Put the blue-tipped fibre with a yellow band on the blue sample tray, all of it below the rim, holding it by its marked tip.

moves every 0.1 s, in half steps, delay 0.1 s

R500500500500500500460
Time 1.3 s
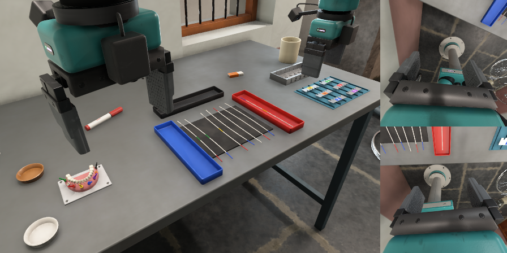C535 R573563394500600500575500566094 L478540310500600500575500566094

R494506510500500500460
R483514524499502498460
R470526543497504499460
R455538564497504499460
R448546576496504497460
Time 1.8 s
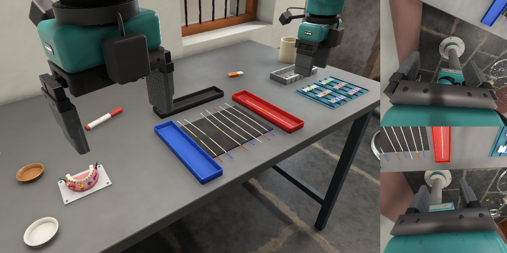C535 R568567401501600498576500565058 L479540310500600500575500566094

R445550580498506496460
R446552581498506496500
R447554579496506497500
R447560579497506499500
R449562573499506498500
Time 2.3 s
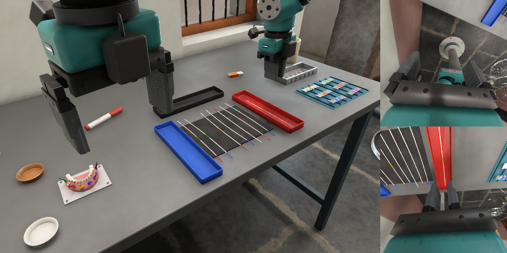C535 R554581423504600495579500561014 L478540310500600500575500566094

R450566571499504498500
R455570564499504498500
R466564550499504498500
R481550529
R492530515
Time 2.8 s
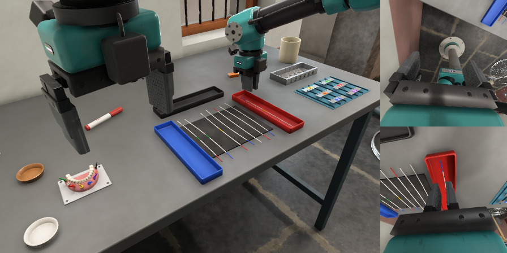C535 R542598439506600492582500558014 L479540310500600500575500566094

R495512504
R498500501
hold
hold
R498502501
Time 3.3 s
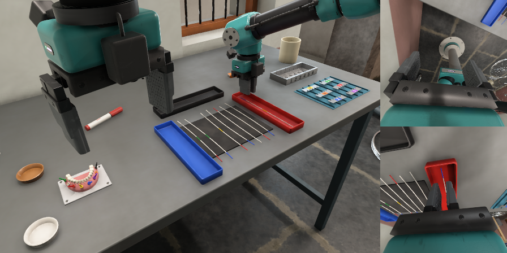C535 R542601441505600493582500558014 L478540310500600500575500566094

R495512507
R493524512
R494532512
R497532508
R498524505
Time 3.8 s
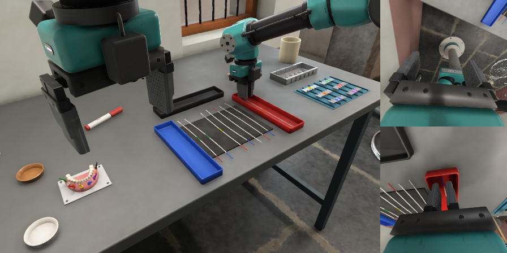C535 R540606443506600493582500558014 L478540310500600500575500566094

R498516501
R500506500
hold
R500502500500500500494
hold
hold
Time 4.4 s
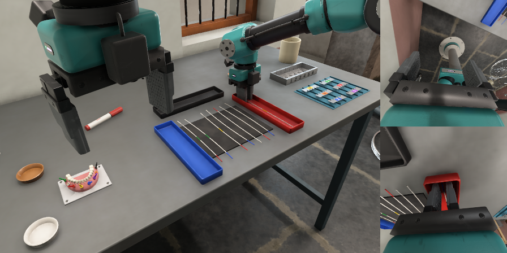C535 R540609443505600493582500558013 L479540310500600500575500566094

hold
hold
hold
R500500500500500500497
hold
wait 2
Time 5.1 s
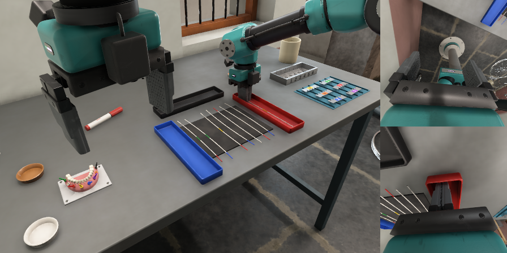C535 R540609443505600493582500558001 L479540310500600500575500566094

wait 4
R502486499
R502470499
R503442496
R504424494
R506412490
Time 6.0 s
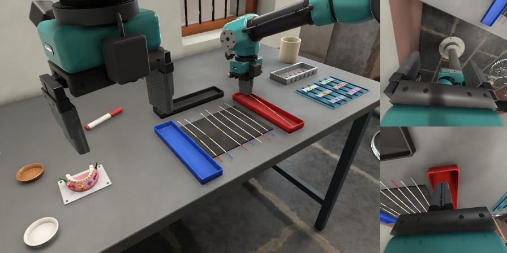C535 R541600442505600493582500558001 L479540310500600500575500566094

R506420490
R506434490
R504458494
R503482496
hold
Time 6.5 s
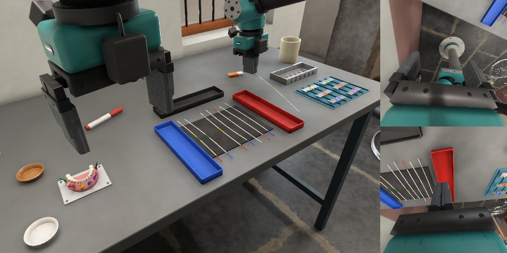C535 R542583440505600493582500558001 L478540310500600500575500566094

R500500500
hold
hold
hold
hold
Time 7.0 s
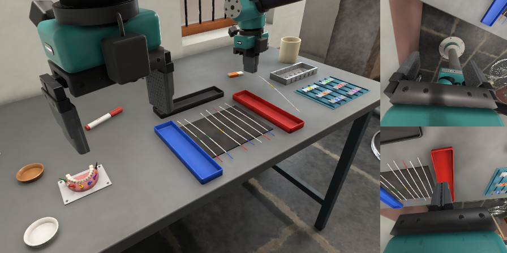C535 R542583440505600493582500558001 L479540310500600500575500566094

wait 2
R486498489501500502500
R468496475
R445492460503502501500
R431490449503502501500
R420488439504502503500
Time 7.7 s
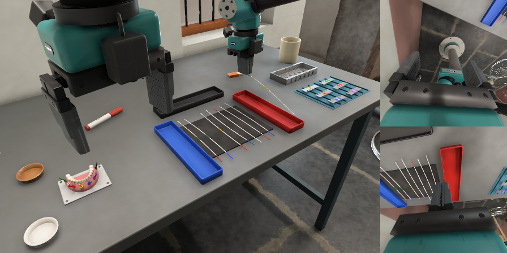C535 R535582435505600494582500557001 L479540310500600500575500566094

R417492438504502503500
R416494436504502503500
R417494438504502503500
R417494438504500503500
R417494438504500503500
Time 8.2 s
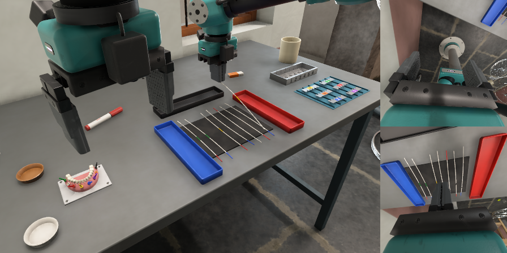C535 R513579418502600497583499556001 L479540310500600500575500566094

R417498438504502503500
R417502438504502503500
R420504439502502504500
R427506444502502504500
R444508458
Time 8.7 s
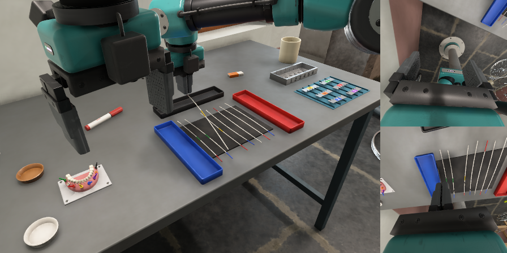C535 R490579401500600500584500555001 L479540310500600500575500566094

R463508474
R481506489
hold
hold
hold
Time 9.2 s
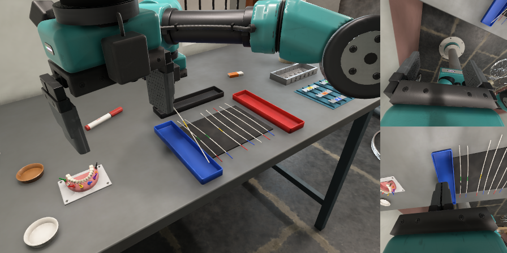C535 R481581395499600501584500554001 L479540310500600500575500566094

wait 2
R498514505
R495532509502502499500
R493556512
R493570512
R494580512
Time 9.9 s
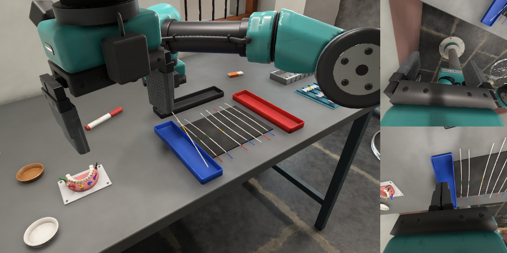C535 R480587396500600502585499553001 L479540310500600500575500566094

R495576509
R497566504
R499546503
R499532503
R500522500
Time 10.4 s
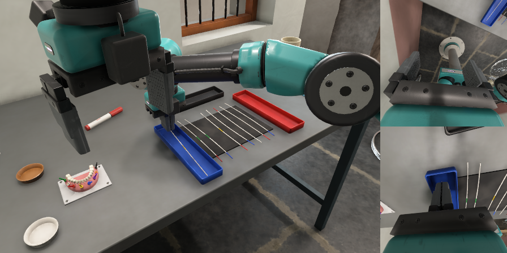C535 R479605398500600502585499553001 L479540310500600500575500566094

R500508500
R500502500
hold
hold
R500500500500502500513
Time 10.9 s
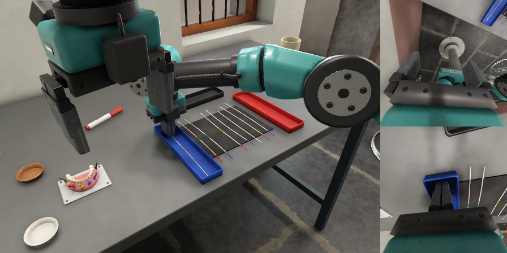C535 R479609398500600502585499553001 L479540310500600500575500566094

hold
R500500500500500500500
hold
R500496500
R500482500
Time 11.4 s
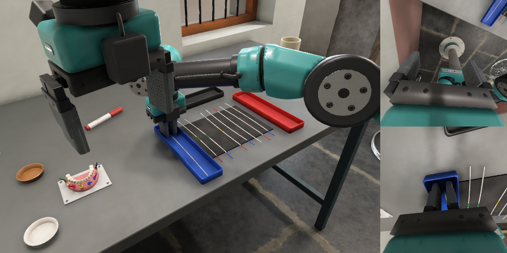C535 R479608398500600502585499553014 L479540310500600500575500566094

R501462497500500500540
R508436489500500500540
R516414483500500500540
R525404474500500500540
R528412466499500498540
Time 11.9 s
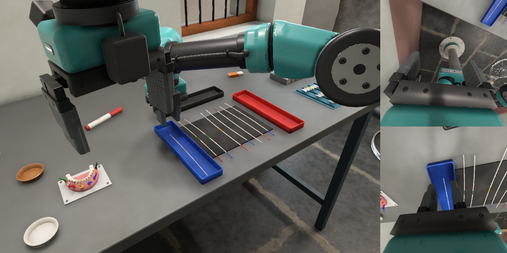C535 R481595396499600502585499553035 L479540310500600500575500566094

R526434472500500500540
R519460480500500500540
R510480489500500500532
hold
hold
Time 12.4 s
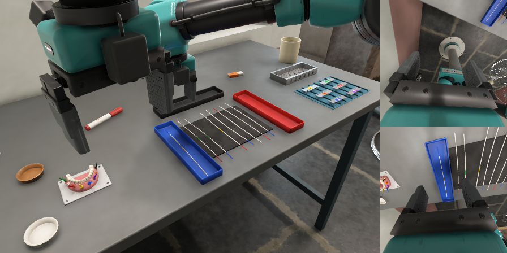C535 R486580390499600502585499553080 L479540310500600500575500566094

hold
hold
R500500500
hold
hold
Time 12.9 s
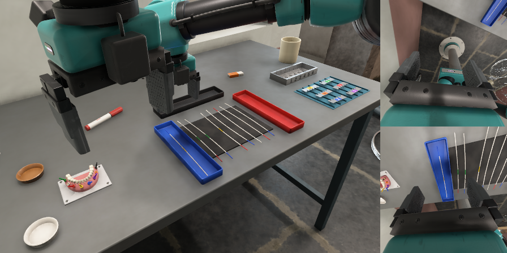C535 R486580390500600502585499553094 L479540310500600500575500566094

hold
hold
hold
hold
hold
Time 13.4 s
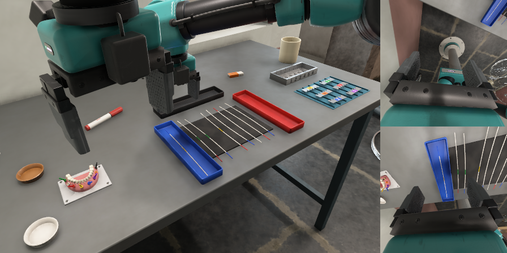C535 R486580390500600502585499553094 L478540310500600500575500566094

done
